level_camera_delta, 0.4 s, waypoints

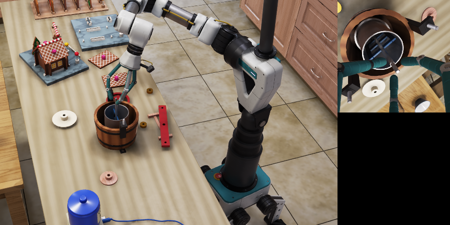R -125 1232 1400, -30 91 -29, -66 -42 -62, 29, tips 0 -21 200, 18 10 199, -18 11 199. Base. Camera 1435, 4 68 73, 100 -6 0

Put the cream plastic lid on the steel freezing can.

R446459550493521512514t500493500i506504500m494503500 B500501500
